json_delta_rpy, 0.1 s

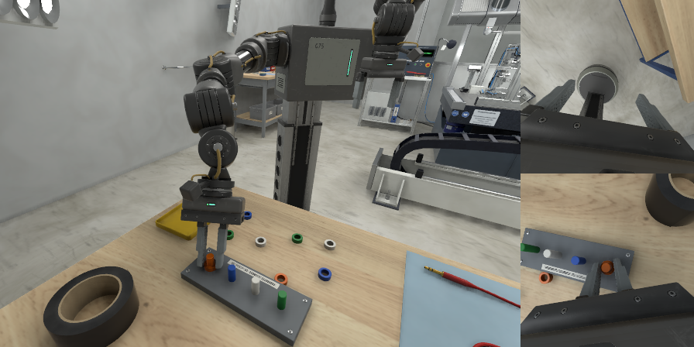R 735 -532 33, 45 -16 -88, -34 -94 0, 24. L 457 -26 257, 0 0 -100, 0 -100 0, 110. Camera 1084 -534 390, -86 23 -45, 25 97 3

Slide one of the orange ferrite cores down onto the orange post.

{"right": {"grip": 0.13}}
